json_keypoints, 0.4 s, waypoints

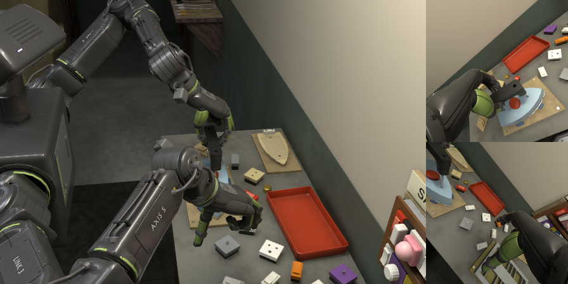R 416 -226 156, 1 -1 -100, 94 34 0, 96, tips 15 -12 123, 23 106 124, 6 106 125, -10 40 66, -21 39 60. L 438 66 172, -1 -1 -100, -100 0 1, 22, tips 15 -28 124, 24 -66 125, 6 -66 125, -11 -43 56, -22 -42 51. Base. Camera 271 -856 782, 15 82 -55, 99 -16 3
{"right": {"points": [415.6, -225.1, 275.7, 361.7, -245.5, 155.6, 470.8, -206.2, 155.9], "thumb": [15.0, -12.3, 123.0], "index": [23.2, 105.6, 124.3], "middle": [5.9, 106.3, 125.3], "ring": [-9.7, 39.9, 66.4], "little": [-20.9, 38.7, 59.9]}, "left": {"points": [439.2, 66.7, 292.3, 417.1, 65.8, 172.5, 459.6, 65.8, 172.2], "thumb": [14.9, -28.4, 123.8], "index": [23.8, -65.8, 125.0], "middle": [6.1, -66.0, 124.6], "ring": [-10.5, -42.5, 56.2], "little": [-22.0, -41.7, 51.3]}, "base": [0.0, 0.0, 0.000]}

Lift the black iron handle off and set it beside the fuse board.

{"right": {"points": [415.3, -224.1, 276.0, 361.3, -244.6, 155.9, 470.5, -205.4, 156.1], "thumb": [14.9, -12.0, 123.1], "index": [23.3, 105.6, 124.3], "middle": [5.5, 106.3, 125.3], "ring": [-9.8, 39.9, 66.7], "little": [-21.2, 38.9, 60.3]}, "left": {"points": [399.9, 205.6, 295.9, 384.7, 203.6, 176.1, 412.6, 203.7, 175.8], "thumb": [16.9, -48.8, 117.2], "index": [22.5, -55.8, 122.2], "middle": [5.6, -56.9, 121.2], "ring": [-10.7, -42.8, 55.8], "little": [-21.4, -41.3, 51.7]}, "base": [-0.1, 0.1, 0.000]}
